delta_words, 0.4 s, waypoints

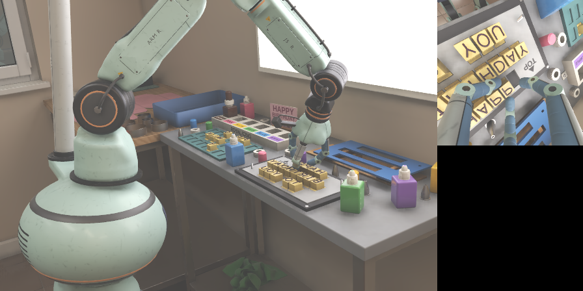R 175 433 1131, -22 89 39, 54 -22 81, 37, tips 0 -26 147, 23 13 146, -23 13 147. Base. Camera 471, -3 31 95, 100 9 0

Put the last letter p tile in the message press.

R left 5 up 21 away 8 close 3t500501499i498498499m503498499 B500500500
